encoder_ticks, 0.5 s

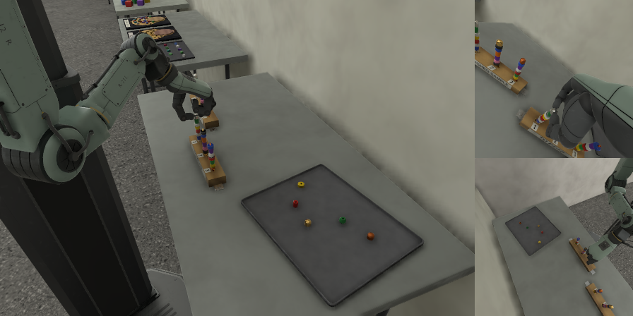R joints -120 -6 113 -29 -82 49, -58 407 108, 0 0 -100, 37 93 0, 5, tips 20 38 127, 24 71 130, 8 52 77, -13 50 69. Torso joints 772. Base. Camera 635 -65 594, -59 53 -61, 69 73 -3
680,1974,3332,1721,1110,2611,5,20,38,127,24,71,130,8,52,77,-13,50,69,772,0,0,2048

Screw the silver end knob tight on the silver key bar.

813,1939,3369,1986,1253,2146,5,21,39,128,24,73,131,8,52,87,-13,49,77,772,0,0,2048
